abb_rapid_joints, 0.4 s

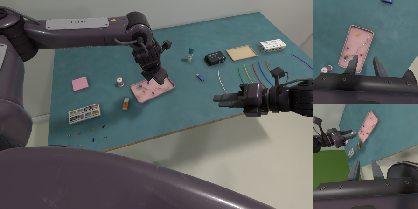R joints 61 69 -67 120 -47 16 -44, 442 -90 1043, 13 77 -63, 16 -64 -75, 30. L joints 86 44 -96 103 -68 -20 -65, 541 154 953, 35 -6 -94, -48 -87 -12, 40. Torso joints 779. Camera 120 20 1475, 49 16 -86, 31 -95 0
T_ROB_R: MoveAbsJ [61.1,69.0,-67.2,120.3,-47.1,15.9,-44.2], vmax, fine, tool0;
T_ROB_R: g_MoveTo 29.5;
T_ROB_L: MoveAbsJ [86.1,44.1,-95.9,102.9,-67.7,-20.0,-64.6], vmax, fine, tool0;
T_ROB_L: g_MoveTo 39.8;
Set_torso [779.4];

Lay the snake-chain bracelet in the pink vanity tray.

Stop;
